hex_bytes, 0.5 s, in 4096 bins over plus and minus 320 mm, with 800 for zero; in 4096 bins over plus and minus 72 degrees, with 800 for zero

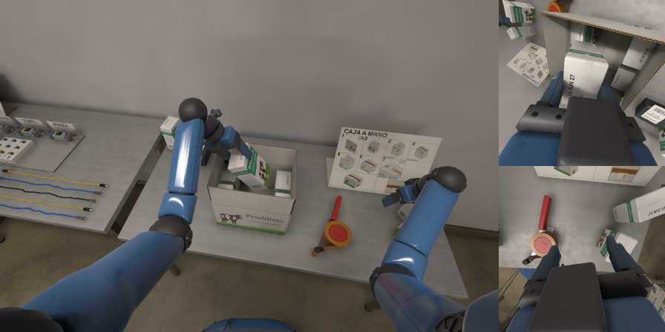R 529 717 411, 4 96 27, 99 -7 8, 90. L -33 587 503, 52 85 3, -84 51 19, 63. Base. Head 0 52. Camera 975, 0 78 62, 100 0 0

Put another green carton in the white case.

66EA828A677A7E5B560B58017FC803805803803702800800800800800
